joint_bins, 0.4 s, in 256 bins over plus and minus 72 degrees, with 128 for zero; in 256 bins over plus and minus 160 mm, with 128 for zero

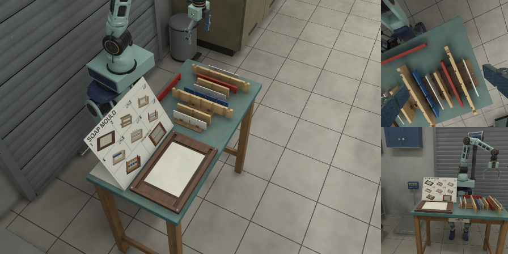R joints -16 10 43 111 -7 62 63, 257 328 274, -2 -1 -100, 1 100 -1, 138. Torso joints 389. Base. Camera 1178 -943 1395, -40 52 -76, 80 60 -1

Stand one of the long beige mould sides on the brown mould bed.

128 128 128 128 128 128 128 255 128 131 82 128
